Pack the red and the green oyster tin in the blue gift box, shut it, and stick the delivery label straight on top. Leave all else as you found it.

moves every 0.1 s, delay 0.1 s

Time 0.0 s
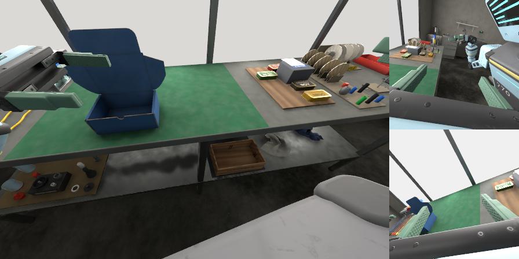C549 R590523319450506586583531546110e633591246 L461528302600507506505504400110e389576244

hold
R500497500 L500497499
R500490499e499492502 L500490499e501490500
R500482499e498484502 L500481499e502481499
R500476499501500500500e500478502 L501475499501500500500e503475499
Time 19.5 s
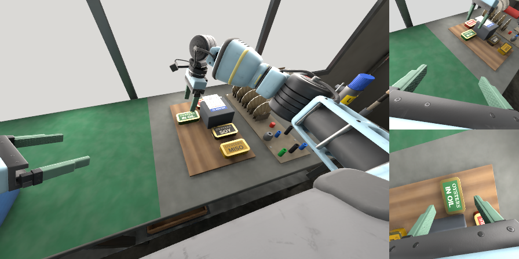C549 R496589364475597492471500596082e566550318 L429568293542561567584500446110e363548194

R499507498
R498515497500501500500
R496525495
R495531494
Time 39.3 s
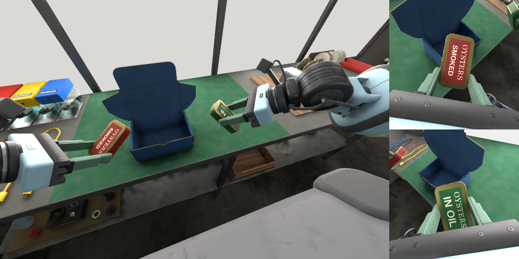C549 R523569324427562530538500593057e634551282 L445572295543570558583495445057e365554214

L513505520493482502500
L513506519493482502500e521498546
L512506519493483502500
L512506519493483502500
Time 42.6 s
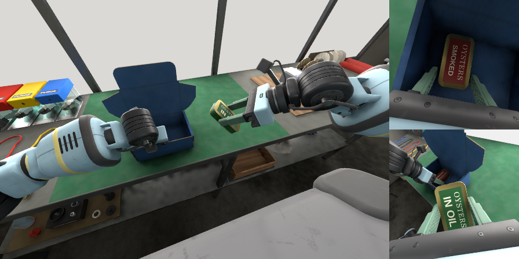C549 R523569324427562530538500593057e634551282 L462610324488591540595500530069e402565264

L500467499
L499458499500501500500e497476504
L495457500502503499500
L488465500504506499460
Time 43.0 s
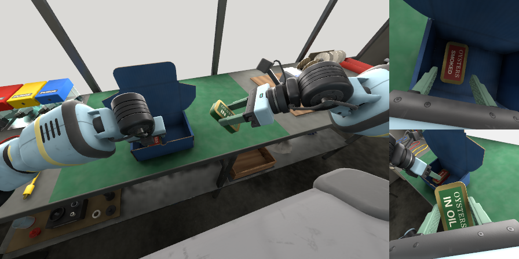C549 R523569324427561530538500593057e634551282 L462597324488591541595499530069e401558265

R499500500 L480475500506510499460
R498500501499501499500 L476483500508513498460
R493502502498504498500 L473487499510515498466
R486503504496507496500 L472487499510515497500
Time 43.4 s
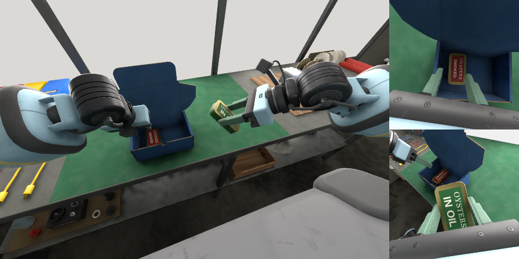C549 R523569324428562530538500592057e634552283 L455585324496587549599495516039e392554259

R479505506494511494500 L472488500509515497500
R475506508493513493500 L472489501509515498500
R474507508492514492500 L472490502510515498500
R474507507492514492500 L472491503510515497500
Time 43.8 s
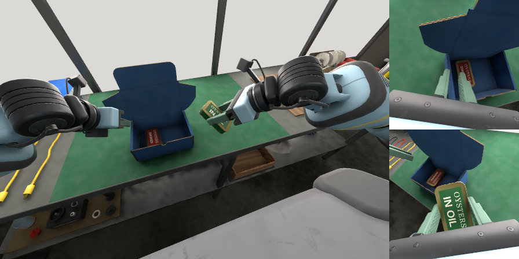C549 R515571326437570534552504585057e622557296 L442580324512579561599491492020e378555243

R473507507493514493500 L472492504510515497500
R474507507493514493500 L472494504509515498500
R474506507492514492500 L472494505509515498500e488498472
R474506507492514492500 L472493505510515497500
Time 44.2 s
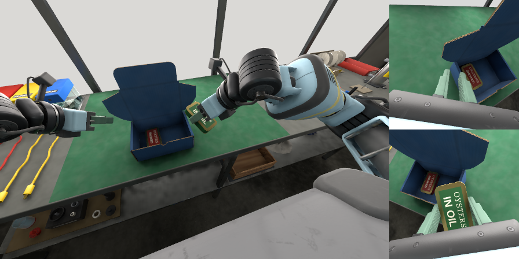C549 R504575330453580537569507572057e601558309 L430576326529569567594490469020e370556228

R474507506492514492500 L473495506510515497500
R475509506492514493500 L477496510510515498500
R475510506492514493500 L484498517510515498500
R475510506493514493500 L491501523510515498500
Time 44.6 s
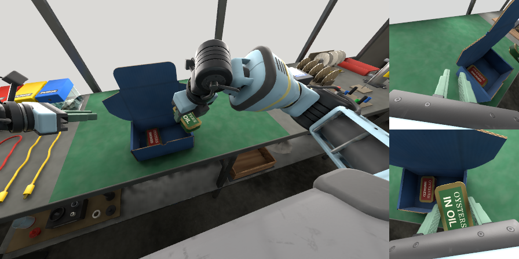C549 R492578333471590534583506555057e580557316 L419574329547557568585492448020e367557220

R476510505493514493500e460490503 L495503526510515498500
R478509505493513493500e465482502 L497503526509514498500
R483507504495510495500e473484501 L498503520507510499500
R488505502496506497500 L499503513504506499500
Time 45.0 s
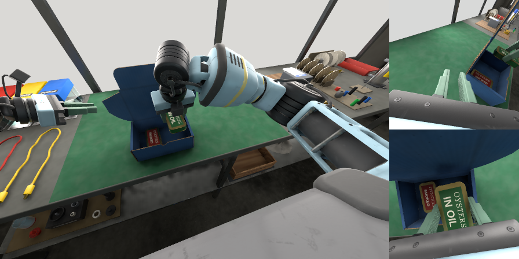C549 R482583335488595527593502536057e562552317 L416575340563545563571498430020e372563230

R495501500498503499500 L500500506502503500500
R499499500
hold
hold
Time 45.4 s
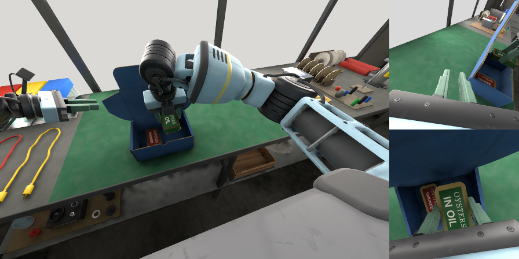C549 R479583335492597525596500530057e557550317 L415575343567543561567500426020e375565234

L500501500
hold
hold
L500501500
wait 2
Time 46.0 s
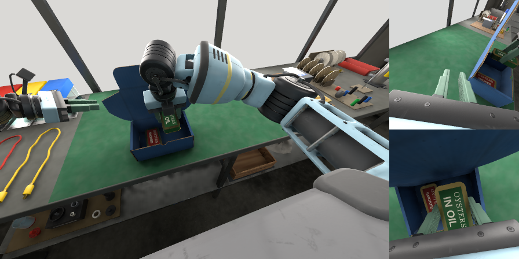C549 R479583335492597525595500530057e557550317 L415575343567543561567500426020e375565234

hold
R499507502
R498516505
R497526505
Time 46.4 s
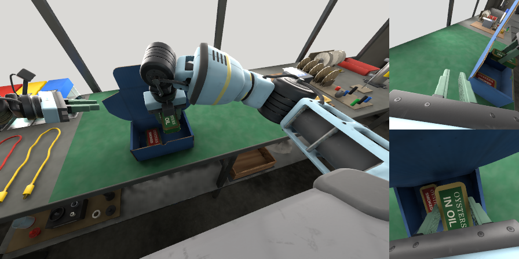C549 R478586336492597525595500530057e557551317 L415575343567543561567500426020e375565234

R498533504
R499536502
R500534500
R500529499
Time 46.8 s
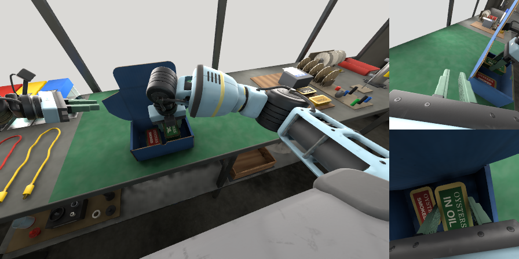C549 R478600338492597525595500530057e557557316 L415575343567543561567500426020e375565234

R500521500
R500514500
R500508500500500500512
R500503500
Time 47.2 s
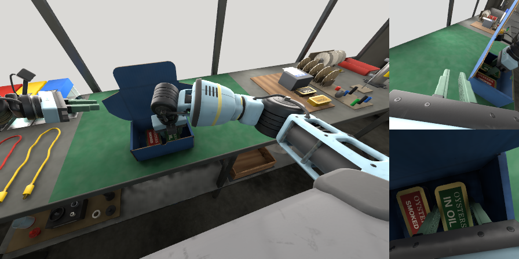C549 R478608338492597525595500530057e558562315 L415575343567543561567500426020e375565234

hold
hold
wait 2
R500491500
R500481500
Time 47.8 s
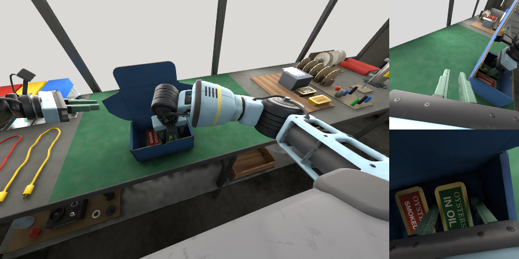C549 R478609338492597525595500530069e558563315 L415575343567543561567500426020e375565234

R500467500
R501458499
R505457497504500501500
R510465494508500502471
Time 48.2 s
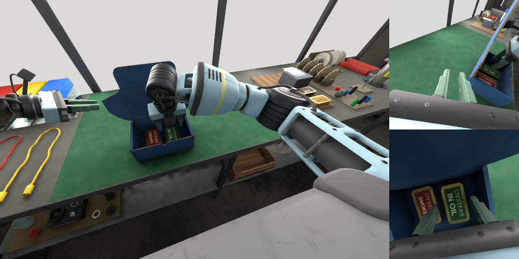C549 R478593337492596526595500530069e558557316 L415575343567543561567500426020e375565234

R516475491512501504500
R521484489515500505500
R524491488516500505500
R524495488517500505500
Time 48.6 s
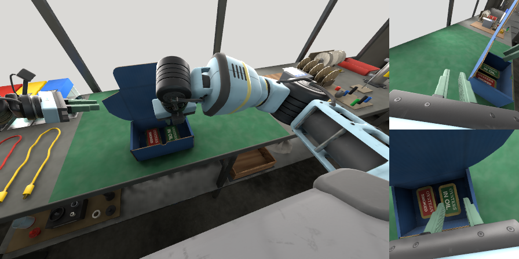C549 R487583332485587547596500530040e569552317 L415575343567543561567500426020e375565234

R524500489517500505500
R524504490515500504500
R520504493512500503500
R513502496508500502500
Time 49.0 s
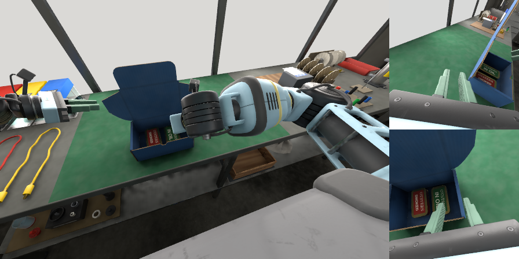C549 R496584328480575564595500530040e578554316 L415575343567543561567500426020e375565234

R506501498504500501500
R501501499
hold
hold
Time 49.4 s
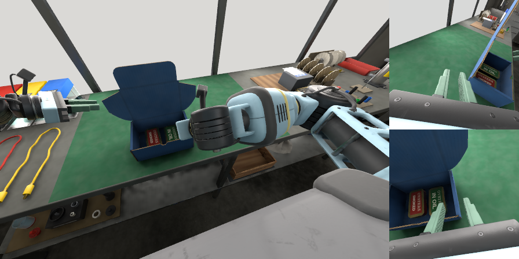C549 R498584327479570568595500530040e582556316 L415575343567543561567500426020e375565234

R500505503 L504502501
R500510507499500500500 L508504503501501499500
R499515510e503505498 L514508505501502499500
R498518511e503505498 L517509506500503500500
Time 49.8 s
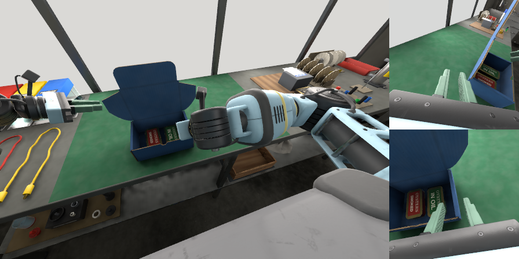C549 R498587329479571567596500530040e582557315 L418576344568542560566500425020e375566234

R498520510 L517509506500503500500
R498520510 L514507505500502500500
R497515508 L508505503500501500500
R498510505 L503502501500501500500
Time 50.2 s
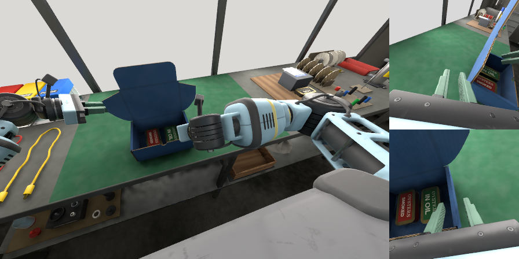C549 R497596334479571567596500529040e583560314 L425580346570542558564500423020e378568238

R499505502
hold
R500500500
R500500500500500500460
hold
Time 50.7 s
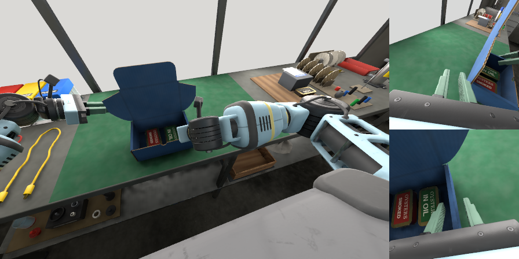C549 R497598335479571567596500530040e583562314 L425581346571542557563500422020e379568239

hold
hold
hold
hold
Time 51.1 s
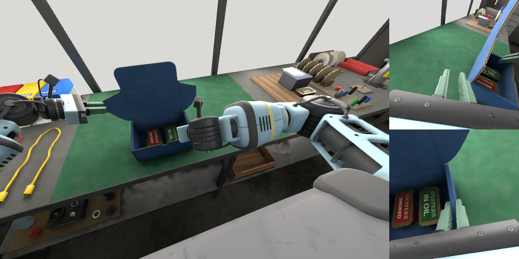C549 R497598335479571567595500530009e583562314 L425581346571542557563500422020e379568239

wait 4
L500499500
hold
L500499500
hold
hold
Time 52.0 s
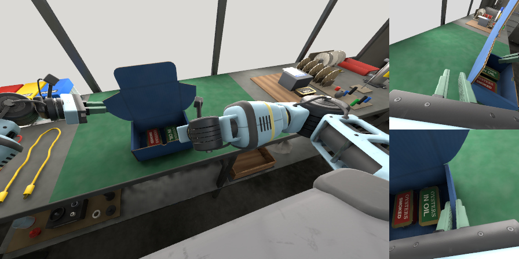C549 R497598335479571567596500530009e583562314 L425580346571542557563500422020e379568239

L503501494500502500520
L506501488500506501540
L511501484500511501540
L516500483500514500535
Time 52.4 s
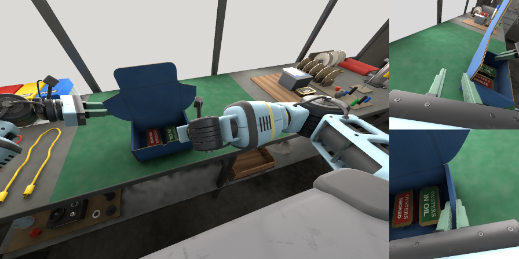C549 R497598335479571567595500530009e583562314 L426580343573542553558501419040e378568238

L523499487499516500500
L528497493499516500500
R499500500500501500500 L531494500500513500500
L530493505500510500496
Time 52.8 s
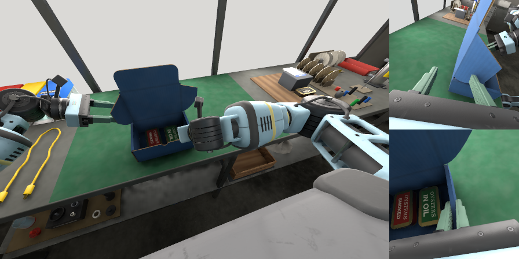C549 R497598335478571567595501530009e584562314 L436580339583543535539500408068e381569242

L528490508500507499500
R500500501 L526488511500504499493
L523488512500502500500
L520489511500501500460
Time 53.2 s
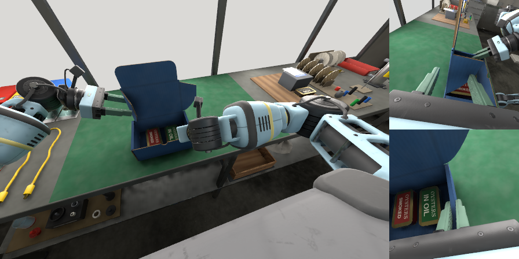C549 R497598335480571567596500529009e583562314 L447576342586542528530500405060e388567251

L513492508500502500460
L506496504500502500460
L502498501500502500490
L500498500500502500491
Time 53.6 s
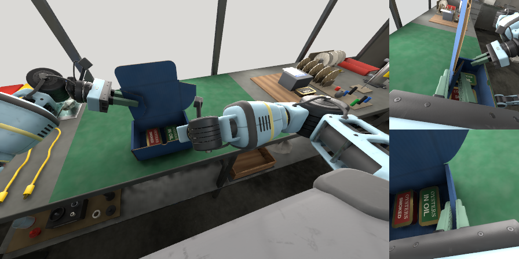C549 R497598335480571567596500529009e583562314 L452573345587542525527500404014e392565256

L500499500500502500479
hold
hold
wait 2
R500500500500500500525
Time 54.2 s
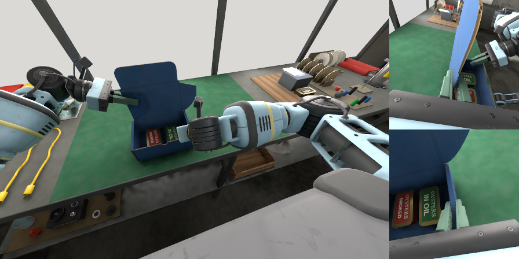C549 R497598335479571567596500529009e583562314 L452572345588543523525500403007e393564257

hold
hold
hold
hold
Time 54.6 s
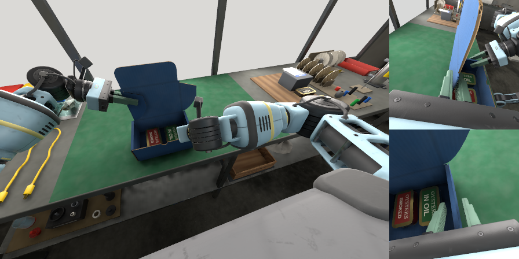C549 R497598335479571567596500529034e583562314 L452572345588542523525500403007e393564257

hold
R501495498500499500500
R503488496500497500500
R505478494500495500500
R508469493501492501500e517482499
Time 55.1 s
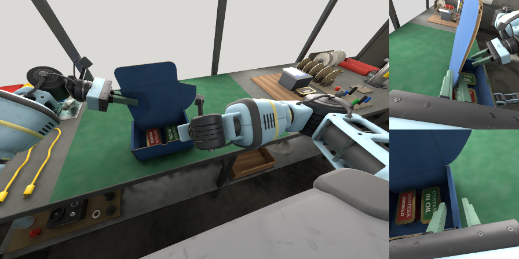C549 R498594334477571567595500532034e584561314 L452572345588542523525500403007e393564257

R511469497501489501466e526480496
R512477505502486502500e534484491
R511485512503485503500
R512490516503483503500
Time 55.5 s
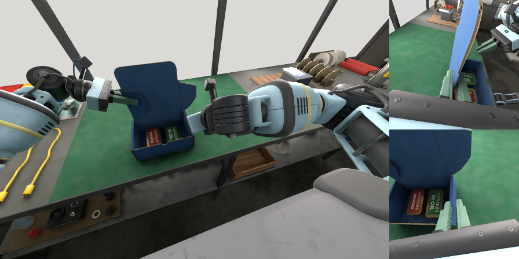C549 R502582334464569563588501548005e595553312 L452572345588542523525500403007e393564257

R512491518503483504500
R512491518503483504500
R512492517503482504500
R512492517503482504500
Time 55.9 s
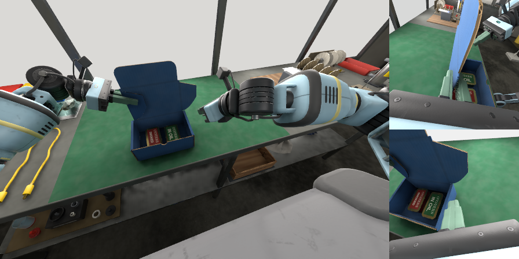C549 R507578341446563555572502569000e612551304 L452572345588542523525500403007e393564257

R512491517503483504500
R513491517504483503500
R513492517504483503500
R511492517503482504500
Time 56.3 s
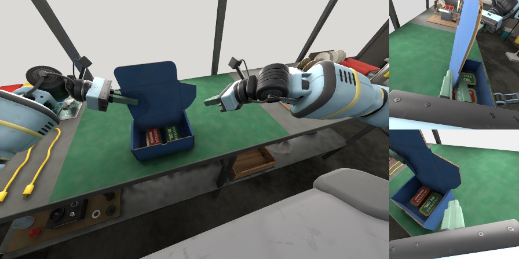C549 R513574349430558542552502585000e622549297 L452572345588542523525500403007e393564257

R504493521503482504500e498498502
R496495527503482504500
R485496531502483505500
R477499532501483505500
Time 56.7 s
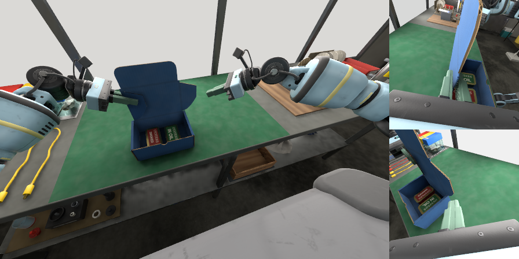C549 R514572360418552524529500596000e621549298 L452572345588542523525500403007e393564257

R472498526501485504500
R469497514501488503500
R471496503501491501500
R478496498501495500500
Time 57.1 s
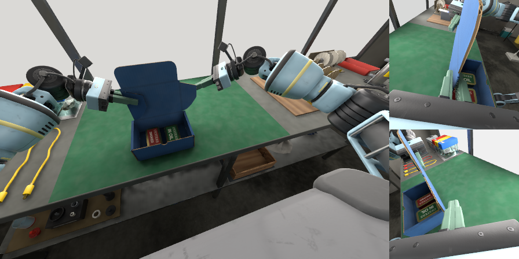C549 R501571368412547507508501600000e604554308 L452572345588542523525500403007e393564257

R488497495501498500500
R497501490
R503503484 L500499500
R507504478 L500499500500501500500
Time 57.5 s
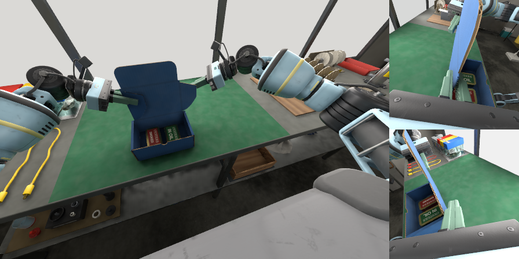C549 R497570365412547504505500600000e600555310 L452572345588542523525500403007e393564257

R505505474
R500506472
R492506474
R485504477e501496500
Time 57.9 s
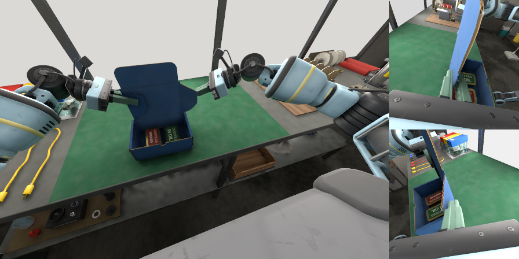C549 R498572354412547505505499600000e607555306 L452572344588543521523501403008e394564258

R481505479 L500499500501498499500
R482505482 L501500498504498500500
R488506484 L502501495508499502500
R496507486 L504502491513499504500
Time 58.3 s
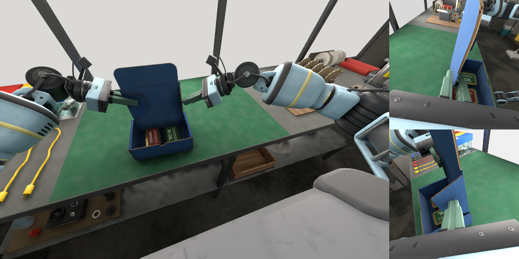C549 R491574346412547505505500600000e607554307 L452572344588542523523505403008e393564257

R501509488 L505503488516499505500
R503509489 L505504487517499505500
R503509490 L505505488517500505500e486508480
R503510491 L505506488517501506500
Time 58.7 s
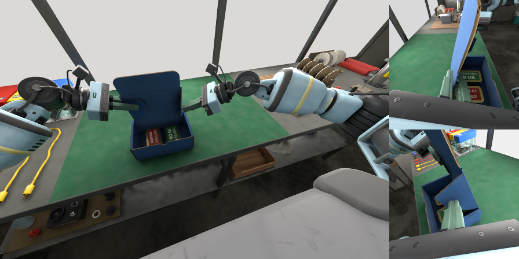C549 R492577341412547504505500600000e609555305 L453573339584541534524529407008e387569249

R502512491 L505507488517501506500
R502512492 L505508488517500506500
R502512493 L504509489516500506500
R502513494 L504510489516501505500
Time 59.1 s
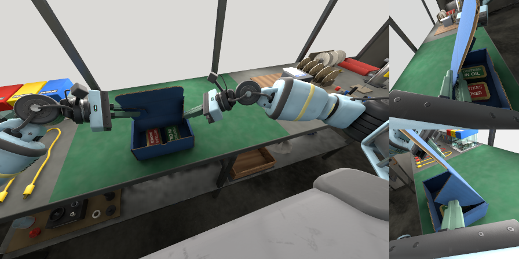C549 R493582337412547504505500600000e611556304 L455576334581538545520554418007e382572241

R502512495 L504509491514501505500
R501510496 L503508493511501504500
R500506498 L502505496506500502500
L501503499502500501500
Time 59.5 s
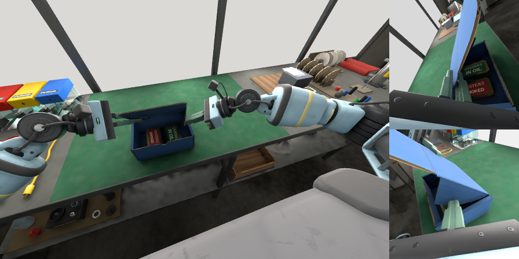C549 R494587335412547504505500600000e613558302 L456579330579533552516570430007e380577234

hold
hold
R509502502
R519501503
R523492502499502499500
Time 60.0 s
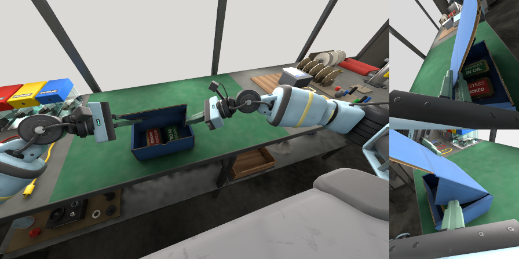C549 R495588336412547504505500600000e614559302 L456579330579533552516570431007e380577234

R521479499499504498500
R515463497499507496500e515472493
R509452495499509495500
R505447494499509494500
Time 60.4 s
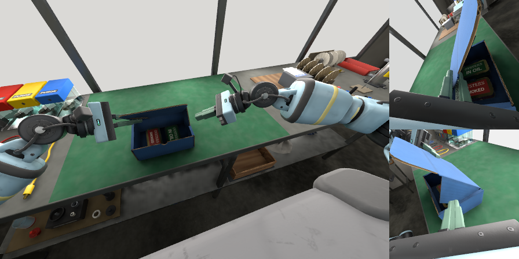C549 R504579335414550509511501599000e620552297 L456579330579533552516570431007e380577234

R502450494499509494500
R493457495500512496500
R480469495500514497500
R466482495499516498500
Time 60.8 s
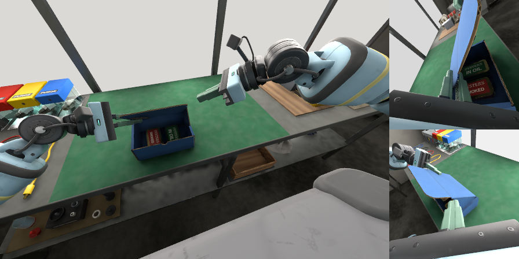C549 R504558333420556521526500597000e620541299 L456579330579533552516570431007e380577234

R457490495499518500500e454484528
R454495492500516501500e449485526
R455498489500513501500
R457503485500508500500
